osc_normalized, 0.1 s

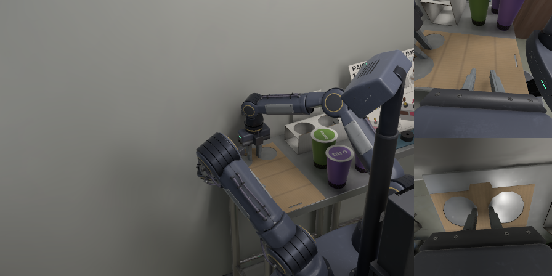R 605 -36 12, 0 0 -100, -11 -99 0, 26. L 430 64 47, -8 -78 -62, -100 10 0, 32. Base. Camera -767 860 1283, 72 -37 -58, -50 -87 -6

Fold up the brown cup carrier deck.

[0.000, 0.000, 0.000, 0.000, 0.000, 0.000, 0.60, 0.000, 0.000, 0.000, 0.000, 0.000, 0.000, 0.43, 0.000, 0.000, 0.000]
